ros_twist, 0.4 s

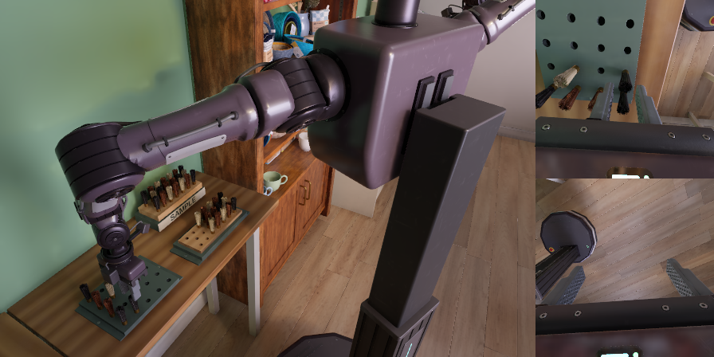R 192 -588 491, 0 0 -100, 0 -100 0, 110. L 316 509 95, 0 0 -100, -92 -39 0, 29. Base. Camera -357 597 839, 65 -51 -56, -61 -79 1

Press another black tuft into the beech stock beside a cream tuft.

right_twist: {linear: {x: 0.000, y: 0.000, z: 0.000}, angular: {x: 0.00, y: 0.00, z: 0.00}}
right_gripper: {position: 0.110}
left_twist: {linear: {x: -0.003, y: 0.001, z: -0.025}, angular: {x: 0.00, y: 0.00, z: 0.00}}
left_gripper: {position: 0.029}
cmd_vel: {linear: {x: 0.000, y: 0.000}, angular: {z: 0.000}}
